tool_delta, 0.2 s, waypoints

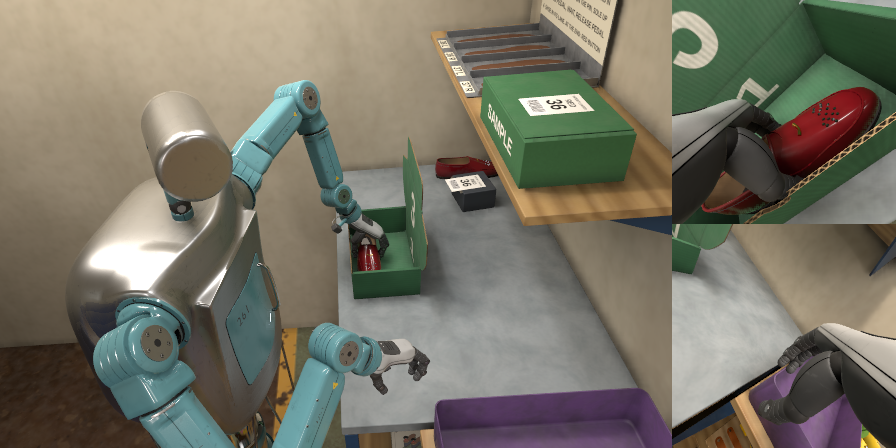R 50 858 642, 10 99 4, 89 -11 44, 52, tips 15 13 124, 21 80 125, 4 80 125. L 10 1020 1214, -14 99 -1, -99 -14 -5, 51, tips 15 -13 124, 21 -78 125, 4 -78 125. Base. Camera 1901, -5 60 80, 100 8 0

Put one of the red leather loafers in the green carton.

R500500500500500500501t500500500i500500499m500500500 L500500500500500500485t501483498i500511498m500505499 B500500500
